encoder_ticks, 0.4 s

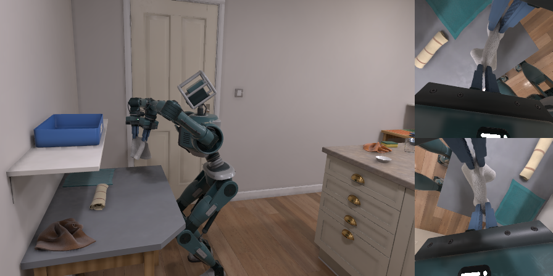R joints 114 33 -91 102 115 -83 -56, 422 -58 1001, 4 25 -97, 81 56 18, 9. L joints 128 23 -97 112 111 -80 31, 375 19 1003, 25 -7 -97, -81 -56 -17, 8. Torso joints 266. Base. Camera 567 1673 1426, -32 -92 -24, -95 32 4
3349,2428,1017,3209,3362,1099,1416,9,3500,2308,942,3324,3310,1135,2398,8,266,0,0,2048

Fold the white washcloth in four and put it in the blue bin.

3410,2454,1031,3264,3323,1130,1598,6,3514,2336,981,3309,3284,1099,2220,5,266,0,0,2048
